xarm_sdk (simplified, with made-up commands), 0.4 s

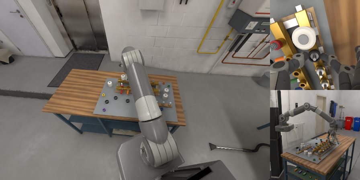R 753 -114 101, 0 0 -100, 66 -75 0, 31, tips 0 -30 176, 30 111 167, 0 25 178, -30 112 167. Base. Head -22 51. Camera 11 127 861, 58 -24 -77, -38 -92 0
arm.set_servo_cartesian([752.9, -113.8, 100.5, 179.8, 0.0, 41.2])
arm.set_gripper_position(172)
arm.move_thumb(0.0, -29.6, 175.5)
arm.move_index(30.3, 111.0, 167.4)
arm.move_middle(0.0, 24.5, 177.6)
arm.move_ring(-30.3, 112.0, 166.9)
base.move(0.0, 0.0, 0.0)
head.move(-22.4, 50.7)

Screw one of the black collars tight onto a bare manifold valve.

arm.set_servo_cartesian([753.1, -113.0, 100.5, 179.8, 0.0, 70.8])
arm.set_gripper_position(187)
arm.move_thumb(0.0, -31.3, 175.5)
arm.move_index(30.3, 114.9, 164.7)
arm.move_middle(0.0, 26.2, 176.8)
arm.move_ring(-30.3, 115.0, 164.4)
base.move(0.2, 0.0, 0.0)
